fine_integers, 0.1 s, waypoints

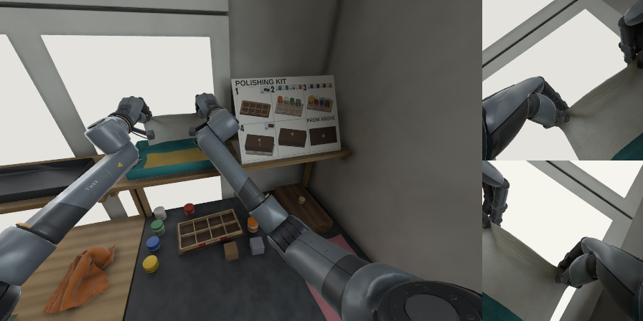R 816 -187 510, 83 0 -56, 56 0 83, 0, tips 16 38 125, 24 51 125, 6 55 126, -13 48 121. L 850 -2 511, 78 -28 -57, -53 19 -82, 0, tips 16 -39 124, 24 -52 125, 6 -52 125, -13 -47 121. Base. Head -25 32. Camera 131 -38 721, 77 -36 -53, -42 -91 0
81631,-18726,50975,16373,16344,8672,0,1553,3791,12484,2383,5121,12510,560,5507,12614,-1261,4760,12110,85012,-229,51124,-13774,19490,-10295,0,1561,-3950,12414,2393,-5236,12546,560,-5178,12514,-1259,-4738,12107,0,0,0,-4376,5593

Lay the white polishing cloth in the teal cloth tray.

82359,-18884,49997,16459,16426,8563,0,2021,6964,11107,2194,3456,11755,560,4395,12064,-1219,4800,12092,85679,-367,50215,-13929,19662,-10026,0,2085,-6802,11150,2205,-3371,11769,560,-4254,12033,-1303,-4728,12109,0,0,0,-4376,5593
